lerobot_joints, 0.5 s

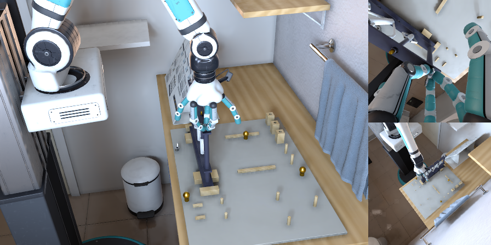R joints 11 20 133 1 27 102, 433 -70 993, 0 0 -100, -39 -92 0, 10, tips 0 -12 146, 89 -29 145, 8 9 145, -7 13 146, -89 -29 145. Torso joints 801. Camera 199 -989 1635, 15 82 -55, 97 -22 -6
{"j1.pos": 11.0, "j2.pos": 20.1, "j3.pos": 132.5, "j4.pos": 0.5, "j5.pos": 27.5, "j6.pos": 101.8, "grip.pos": 6, "thumb_x.pos": 0.0, "thumb_y.pos": -12.3, "thumb_z.pos": 146.0, "index_x.pos": 89.3, "index_y.pos": -28.8, "index_z.pos": 144.7, "middle_x.pos": 8.2, "middle_y.pos": 9.5, "middle_z.pos": 145.3, "ring_x.pos": -7.1, "ring_y.pos": 12.6, "ring_z.pos": 145.7, "little_x.pos": -89.2, "little_y.pos": -29.3, "little_z.pos": 144.9, "t1.pos": 800.6}

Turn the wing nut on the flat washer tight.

{"j1.pos": 11.0, "j2.pos": 19.8, "j3.pos": 132.9, "j4.pos": 0.4, "j5.pos": 27.1, "j6.pos": 160.6, "grip.pos": 0, "thumb_x.pos": 2.0, "thumb_y.pos": 1.5, "thumb_z.pos": 137.0, "index_x.pos": 89.9, "index_y.pos": -29.0, "index_z.pos": 144.6, "middle_x.pos": 2.2, "middle_y.pos": 0.2, "middle_z.pos": 138.6, "ring_x.pos": -5.5, "ring_y.pos": 4.5, "ring_z.pos": 141.3, "little_x.pos": -89.6, "little_y.pos": -29.5, "little_z.pos": 144.9, "t1.pos": 800.7}
